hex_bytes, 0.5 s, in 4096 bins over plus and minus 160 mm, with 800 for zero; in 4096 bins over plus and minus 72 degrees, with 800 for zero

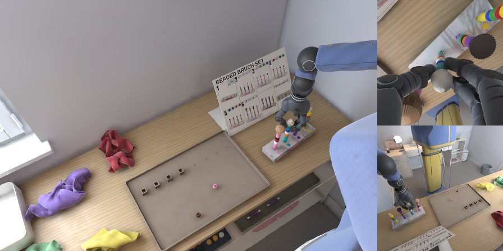R 373 1100 838, -1 100 0, 98 1 -19, 9, tips 0 -17 176, 15 15 178, -15 14 178. Base. Camera 1258, -5 79 61, 100 6 0

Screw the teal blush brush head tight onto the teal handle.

80A8017FA801803CD3FFF80090D76980072979280073A7A1800800800
